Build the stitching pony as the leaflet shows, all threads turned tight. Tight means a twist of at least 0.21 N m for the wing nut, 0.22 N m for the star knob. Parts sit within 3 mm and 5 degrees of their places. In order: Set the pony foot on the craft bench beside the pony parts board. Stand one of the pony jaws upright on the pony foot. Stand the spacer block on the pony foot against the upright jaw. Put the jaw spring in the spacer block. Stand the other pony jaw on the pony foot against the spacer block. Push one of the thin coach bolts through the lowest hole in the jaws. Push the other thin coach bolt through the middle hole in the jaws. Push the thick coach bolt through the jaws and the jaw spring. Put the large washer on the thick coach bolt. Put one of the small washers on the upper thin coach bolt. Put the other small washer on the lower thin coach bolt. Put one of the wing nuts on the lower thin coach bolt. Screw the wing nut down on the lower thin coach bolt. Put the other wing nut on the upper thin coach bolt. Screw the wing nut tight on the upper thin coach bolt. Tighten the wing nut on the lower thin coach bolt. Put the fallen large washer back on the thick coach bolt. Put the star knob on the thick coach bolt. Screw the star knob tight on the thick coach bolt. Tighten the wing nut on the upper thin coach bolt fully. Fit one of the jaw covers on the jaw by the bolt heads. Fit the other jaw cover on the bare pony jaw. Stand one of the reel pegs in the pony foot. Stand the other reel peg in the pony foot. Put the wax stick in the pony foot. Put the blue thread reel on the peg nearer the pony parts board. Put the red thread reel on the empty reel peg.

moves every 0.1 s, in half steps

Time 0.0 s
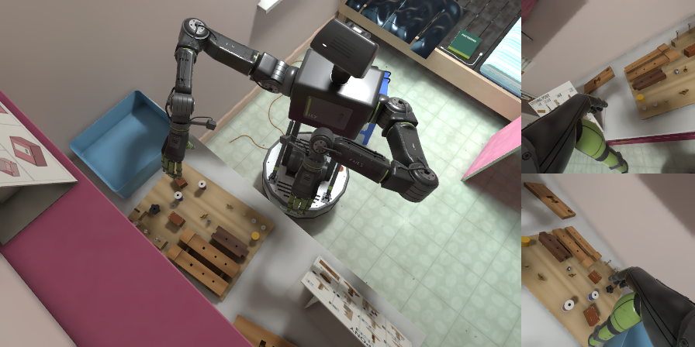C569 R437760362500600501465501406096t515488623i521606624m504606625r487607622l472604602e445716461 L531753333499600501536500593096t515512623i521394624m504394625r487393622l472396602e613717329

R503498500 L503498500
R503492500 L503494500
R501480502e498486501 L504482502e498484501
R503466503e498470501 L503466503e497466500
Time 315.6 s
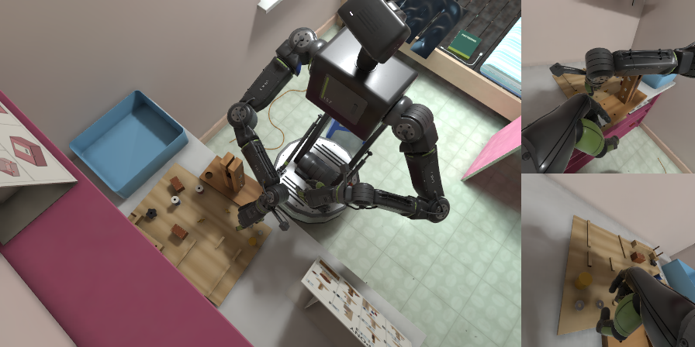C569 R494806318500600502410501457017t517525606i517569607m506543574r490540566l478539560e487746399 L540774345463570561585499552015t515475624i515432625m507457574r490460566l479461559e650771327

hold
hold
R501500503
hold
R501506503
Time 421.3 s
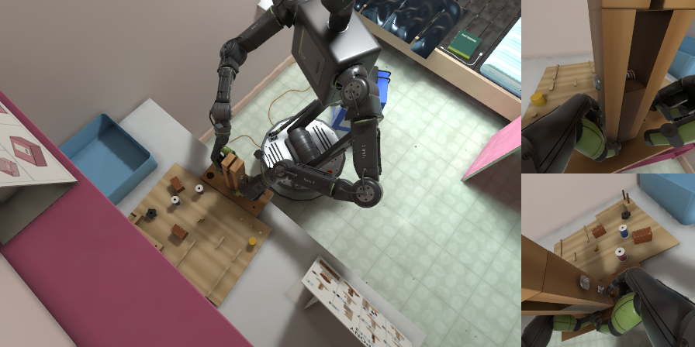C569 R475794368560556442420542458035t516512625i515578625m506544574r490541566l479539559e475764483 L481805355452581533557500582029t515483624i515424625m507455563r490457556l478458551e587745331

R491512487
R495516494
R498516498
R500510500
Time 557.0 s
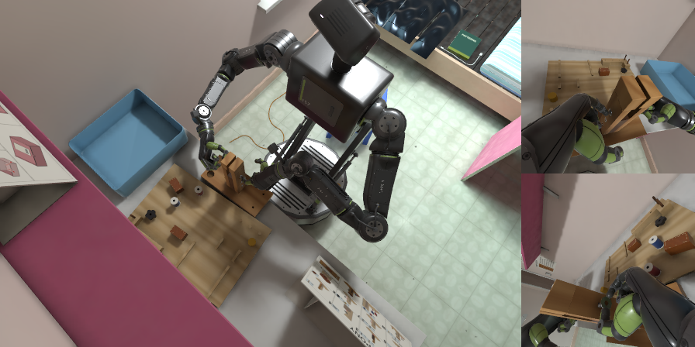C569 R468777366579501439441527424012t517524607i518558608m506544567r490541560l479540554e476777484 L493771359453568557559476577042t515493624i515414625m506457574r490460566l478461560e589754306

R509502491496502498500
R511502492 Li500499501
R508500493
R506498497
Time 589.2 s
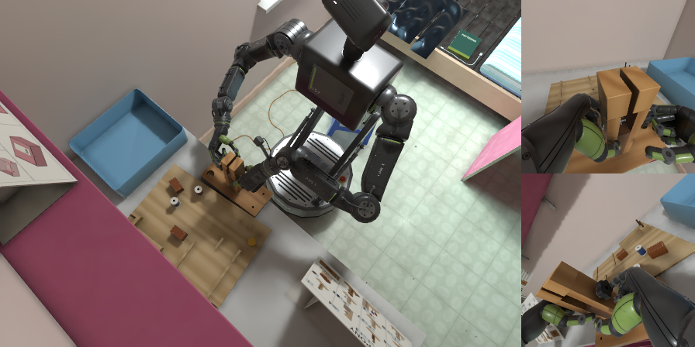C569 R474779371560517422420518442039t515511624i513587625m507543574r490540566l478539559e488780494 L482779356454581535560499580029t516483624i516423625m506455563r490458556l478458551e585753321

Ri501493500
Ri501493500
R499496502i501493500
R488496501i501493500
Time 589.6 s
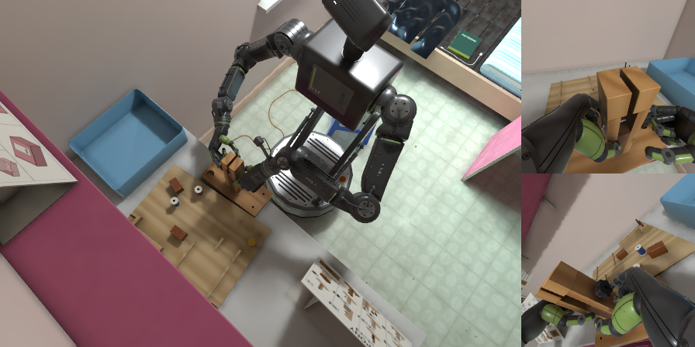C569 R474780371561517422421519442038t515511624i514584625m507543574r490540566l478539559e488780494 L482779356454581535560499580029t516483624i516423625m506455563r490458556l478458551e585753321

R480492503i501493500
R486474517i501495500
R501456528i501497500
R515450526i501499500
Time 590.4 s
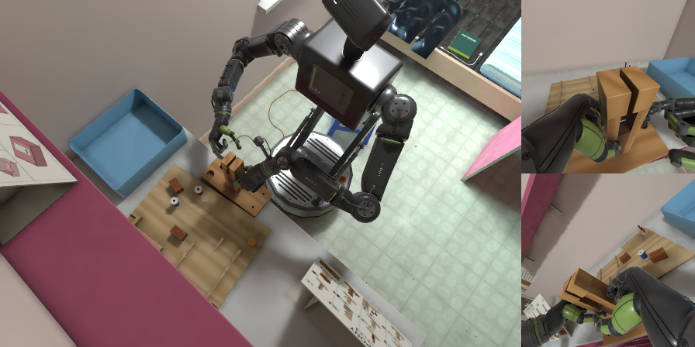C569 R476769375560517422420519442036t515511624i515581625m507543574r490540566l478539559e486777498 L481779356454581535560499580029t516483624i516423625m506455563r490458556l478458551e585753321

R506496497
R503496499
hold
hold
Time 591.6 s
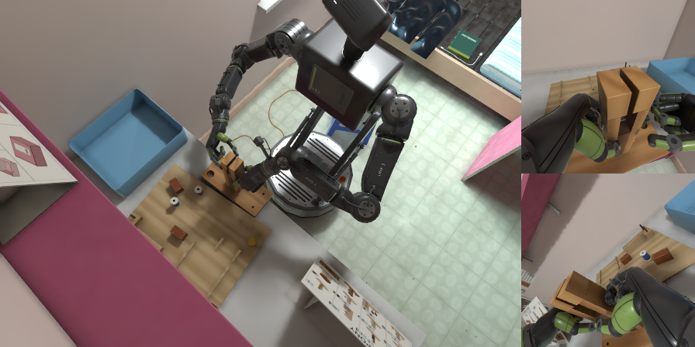C569 R473773370560516422420517442037t515511624i516584626m507543574r490540566l478539559e485779492 L481779356454581535560499580029t516483624i516423625m506455563r490458556l478458551e585753321

R502524501 Lt501489499i500512498r499499500
R504520505
R509518509i498497499
R510516510i499496499
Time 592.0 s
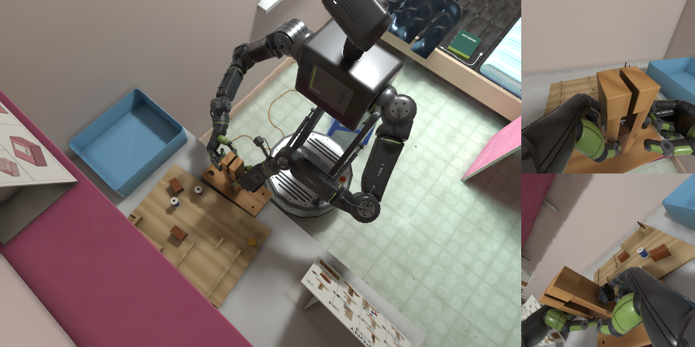C569 R473778370560517422420518442039t515511624i514587626m507543574r490540566l478539559e486779493 L481779356454581535560499580029t515484624i515424625m506455563r490457556l478458551e585753321

R508508506i499495499
Ri500494500
hold
Ri501494500
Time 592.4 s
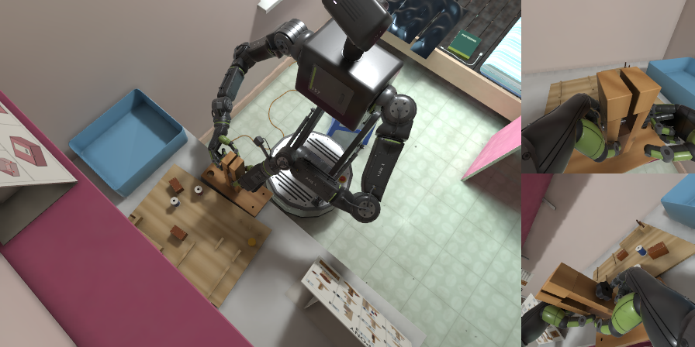C569 R474779371560517422420518442038t515511624i514585625m507543574r490540566l478539559e487779494 L481779356454581535560499580029t515484624i515424625m506455563r489457556l478458551e585753321

Ri501494500
R499498502i501493500
R487498502i501493500
R480494507
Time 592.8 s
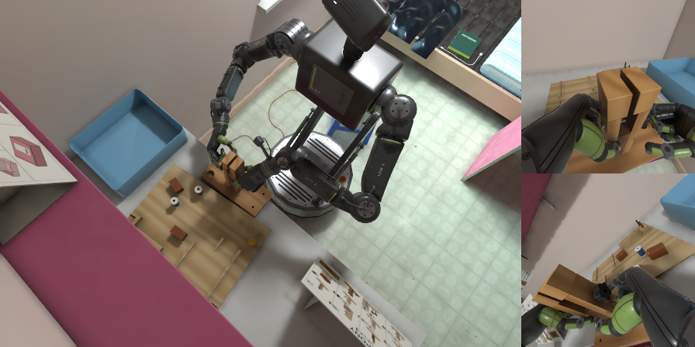C569 R472780371561517422421519442036t515511624i515581625m507543574r490540566l478539559e486779494 L481779356454581535560499580029t515484624i515424625m506455563r489457556l478458551e585753321

R490474519i501495500
R505454530
R517450527i500501500
R525458516i500504500
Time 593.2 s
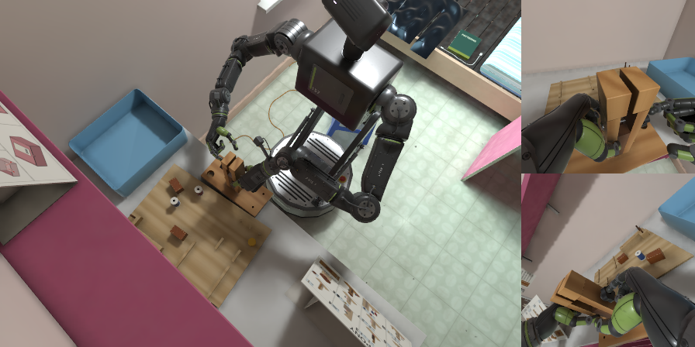C569 R473771376560517422420518442034t515511624i515578625m507543574r490540566l478539559e485775499 L481779356454581535560499580029t515483624i515424625m506455563r489457556l478458551e585753321

R528476499
R525490488i500503500
R516498488
hold
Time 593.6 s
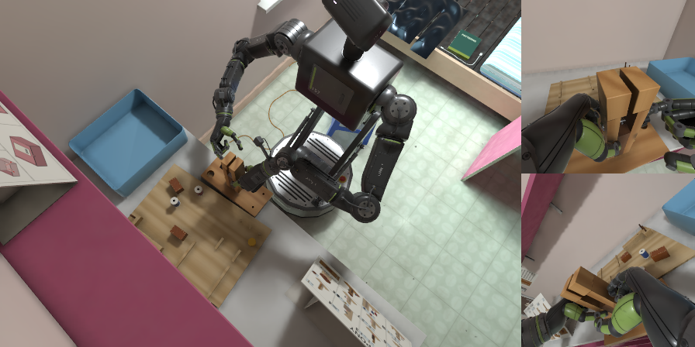C569 R477769375560517422420518442036t515511624i515582625m507543574r490540566l478539559e486777498 L481779356454581535560499580029t515483624i515424625m506455563r489457556l478458551e585753321

R502498501
hold
hold
R498502492
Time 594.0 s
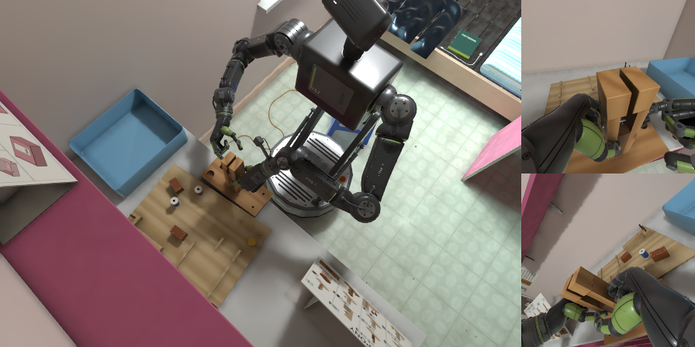C569 R477770375560517422420518442036t515511624i515582625m507543574r490540566l478539559e486777498 L481779356454581535560499580029t515483624i515424625m506455563r489457556l478458551e585753321

R491508484
R490510481
R491510484
R497508489i498504500
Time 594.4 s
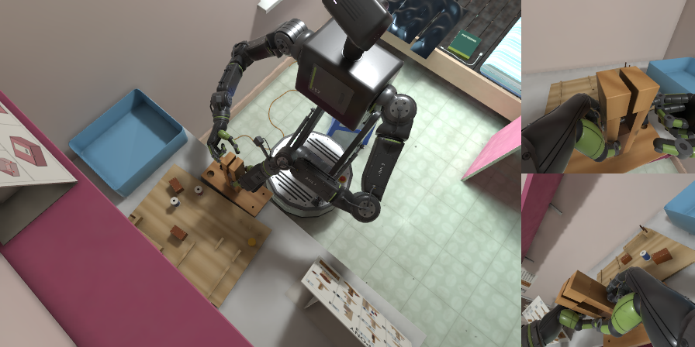C569 R474771371560516422420517442034t515511624i517578625m507543574r490540566l478539559e485778494 L481779356454581535560499580029t515483624i515423625m506455563r489457556l478458551e585753321

Ri498506500
Ri497506500
Ri497506500
Ri497505500
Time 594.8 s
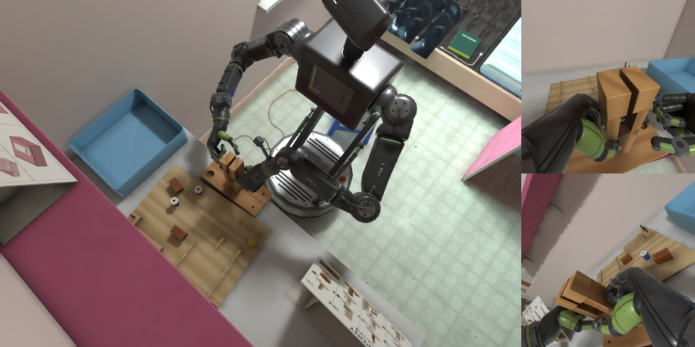C569 R474771371560516422420517442036t515511624i516581625m507543574r490540566l478539559e485778493 L481779356454581535560499580029t515483624i515423625m506455563r489457556l478458551e585753321

R502506501i497505500
R497514496
R497520494
R498526495
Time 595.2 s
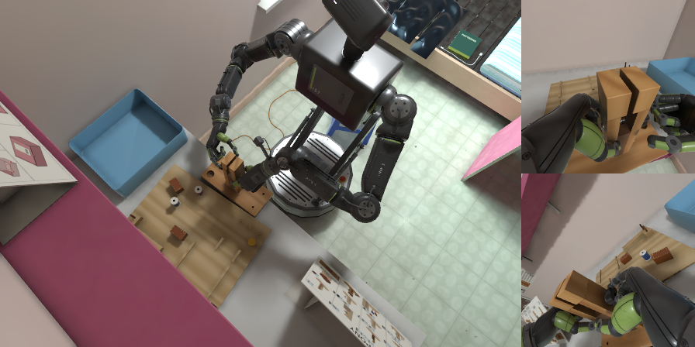C569 R473773370560516422420518442039t515511624i515586625m507543574r490540566l478539559e484778493 L481779356454581535560499580029t515483624i515423625m506455563r489457556l478458551e585753321

R501524498i498499500
R503514499i498497500
Ri499496500
R502500501i500495500
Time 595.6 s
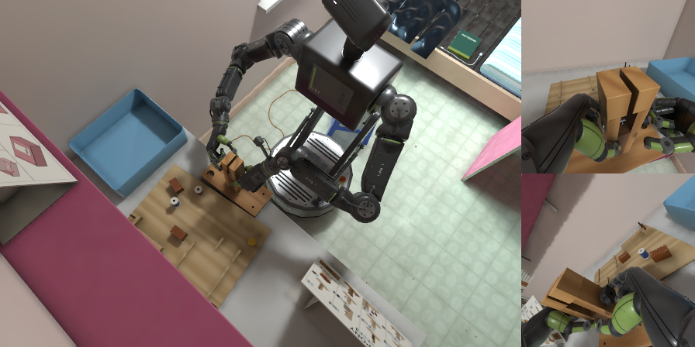C569 R473776369560516422420518442039t515511624i513586625m507543574r490540566l478539559e485779492 L481779356454581535560499580029t515483624i515423625m506455563r489457556l478458551e585753321

Ri500494500
Ri500494500
Ri500494500
R504500502i501494500 Lt500489499
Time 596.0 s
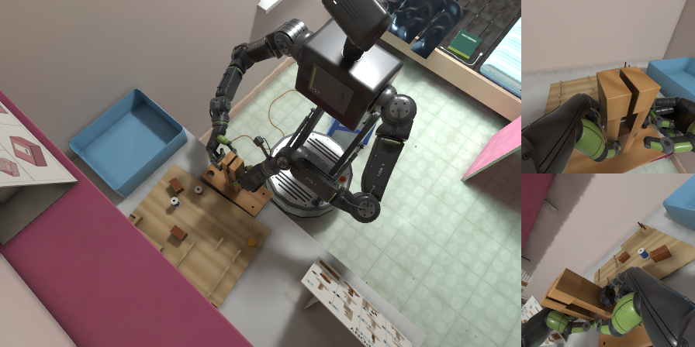C569 R473776369560517422420518442038t515511624i514584625m507543574r490540566l478539559e485779492 L481779356454581535560499580029t515483624i515424625m506455563r489457556l478458551e585753321

R505506503i501493500
R506512506
R510514507
R510510507i500494499
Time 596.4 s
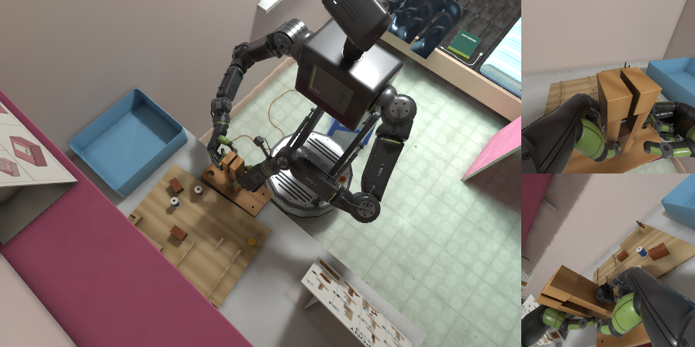C569 R474779370560517422420518442037t515511624i515583626m507543574r490540566l478539559e486779494 L481779356454581535560499580030t515484624i515424625m506455563r489457556l478458551e585753321

Ri500494499
R505500503i500494499
hold
hold
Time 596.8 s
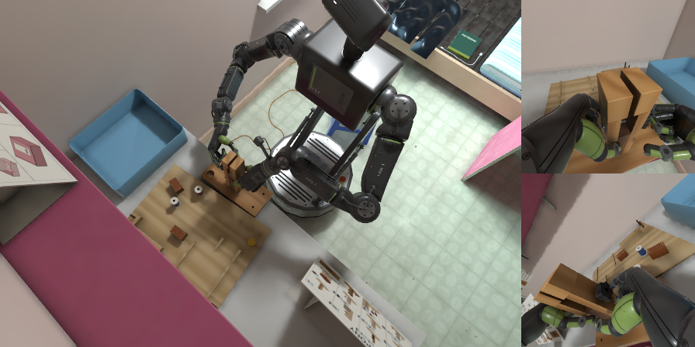C569 R474779371560517422420518442036t515511624i515582625m507543574r490540566l478539559e486779494 L481779356454581535560499580030t515485625i515425625m506455563r489457556l478458551e585753321

Ri501494500
R499498502
R487498502
R482492508i500495500
R490472522
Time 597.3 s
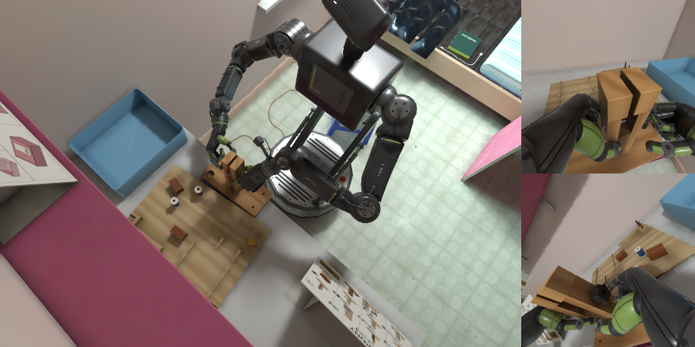C569 R472779371561517422421519442035t515511624i515579625m507543574r490540566l478539559e485777495 L481779356454581535560499580030t515484625i515424625m506455563r489457556l478458551e585753321

R506454531
R520452527i500501500
R525460513i500504500 Lt501487498
R526478498i500505500
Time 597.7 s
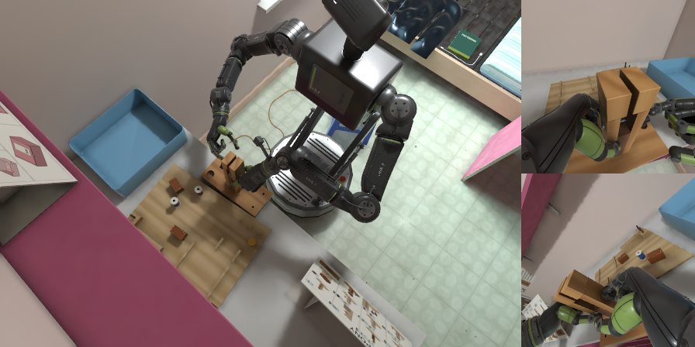C569 R474770376560517422420518442035t515511624i515578625m507543574r490540566l478539559e484774500 L481779356454581535560499580029t515484625i515424625m506455563r489457556l478458551e585753321

R523490487
R515496490
hold
hold
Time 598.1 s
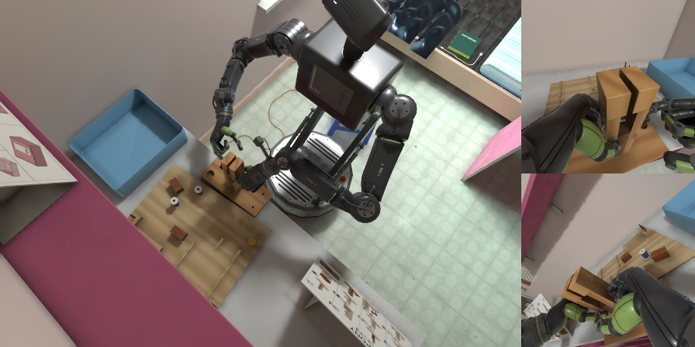C569 R477769375560517422420518442036t515511624i515582625m507543574r490540566l478539559e486776498 L481779356454581535560499580029t515483624i515423625m506455563r489457556l478458551e585753321

hold
R496504491
R491508484
R489508483
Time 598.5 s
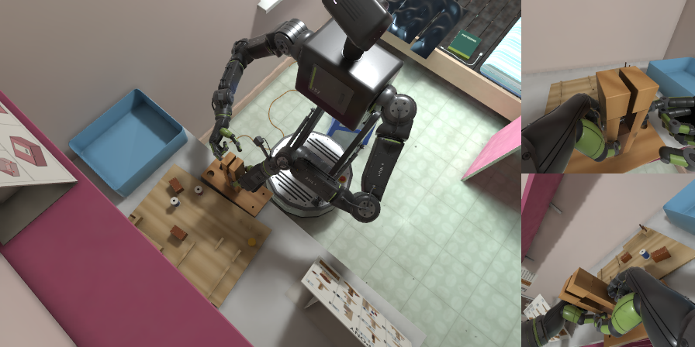C569 R476770373560516422420518442035t515511624i516579625m507543574r490540566l478539559e485777496 L481779356454581535560499580029t515483624i514423625m506455563r489457556l478458551e585753321

R491510484
Ri498505501
R500506496
Ri497507500 Lt500489499i502512499
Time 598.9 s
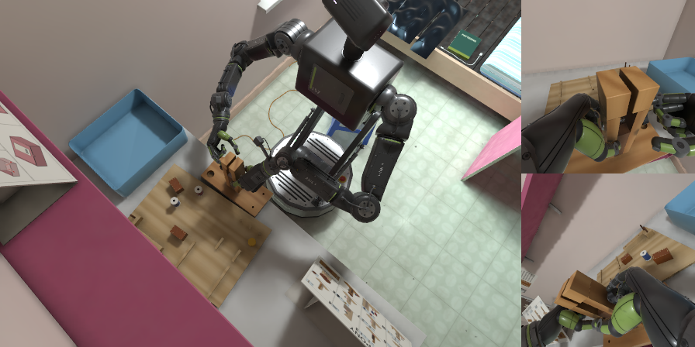C569 R474771371560516422420517442035t515511624i516580626m507543574r490540566l478539559e484777494 L481779356454581535560499580029t515483624i514423625m506455563r489457556l478458551e585753321

Ri497505500
hold
R502504501
R497512496
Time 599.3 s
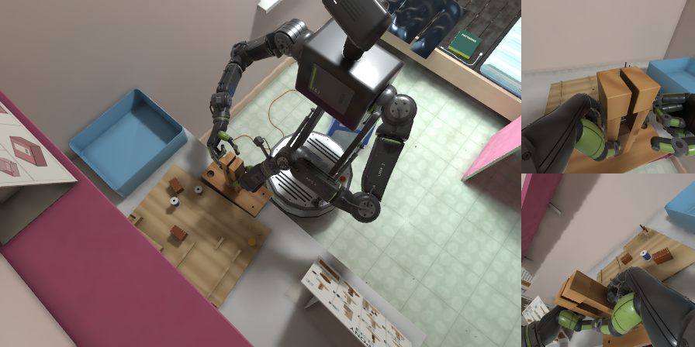C569 R474771371560516422420517442037t515511624i515583626m507543574r490540566l478539559e484777494 L481779356454581535560499580029t515483625i515423625m506455563r489457556l478458551e585753321

R495520493
R497524494i497501499
R501522498i497499499
R502514501i498497499
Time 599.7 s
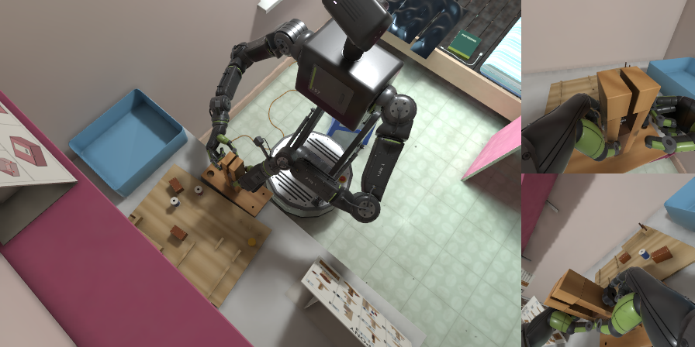C569 R473775369560517422420518442039t515511624i514586625m507543574r490540566l478539559e484778493 L481779356454581535560499580029t515483625i516423625m506455563r489457556l478458551e585753321

hold
Ri500496500
Ri500495500
hold
R504500502i500495500
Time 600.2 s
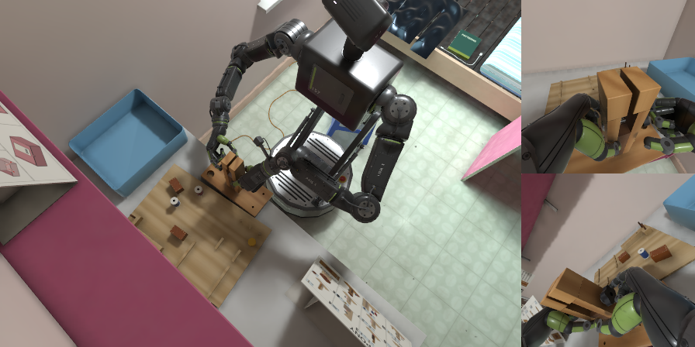C569 R473776369560517422420518442038t515511624i514585625m507543574r490540566l478539559e484778493 L481779356454581535560499580029t515483625i516424625m506455563r489457556l478458551e585753321

R505506503i501494500
R506512506
R509514509i501493500
R509512509
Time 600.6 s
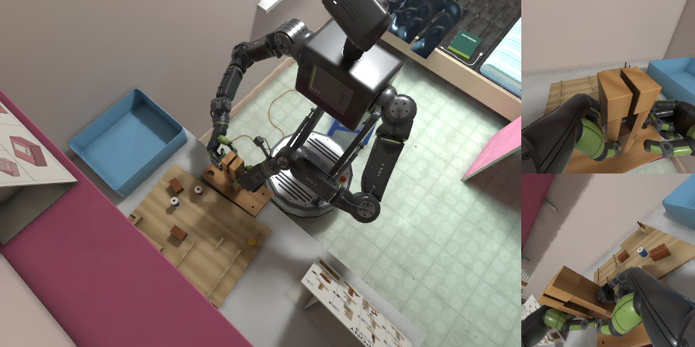C569 R473778370560516422420518442038t515511624i515584625m507543574r490540566l478539559e485778494 L482779356454581535560499580029t515484625i516424625m506455563r489457556l478458551e585753321

hold
R505502503i499492500
hold
Ri499491499
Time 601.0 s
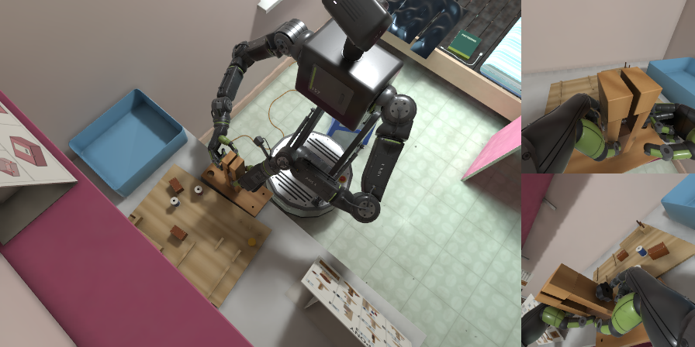C569 R474779370560517422420518442038t515511624i515584625m507543574r490540566l478539559e486778494 L482779356454581535560499580030t515484625i516424625m506455563r489457556l478458551e585753321

R501500503
R490498502
R483490507 Lt501487498
R489472521i501494500
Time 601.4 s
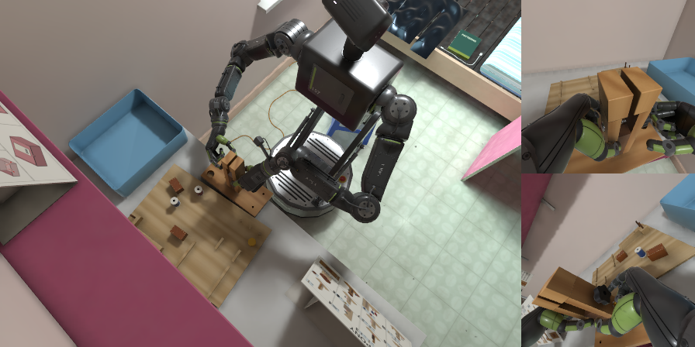C569 R471778371560517422420519442035t515511624i514579625m507543574r490540566l478539559e484777494 L481779356454581535560499580029t515484625i516424625m506455563r489457556l478458551e585753321

R504458534
R521454532
R528462520i500503500
R527478501i500506500
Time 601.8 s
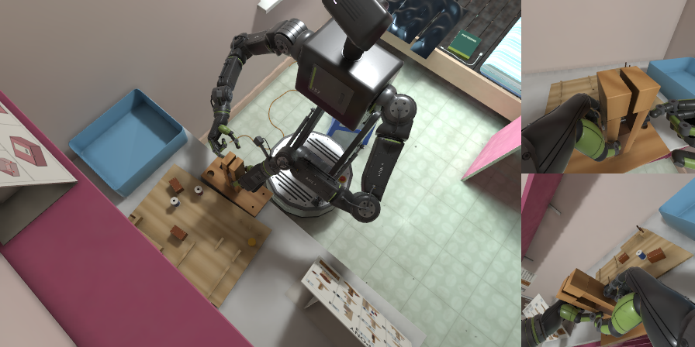C569 R475770377560517422420518442034t515511624i515577625m507543574r490540566l478539559e484773500 L482779356454581535560499580029t515483625i516423625m506455563r489457556l478458551e585753321

R525492488
R515496490
hold
hold
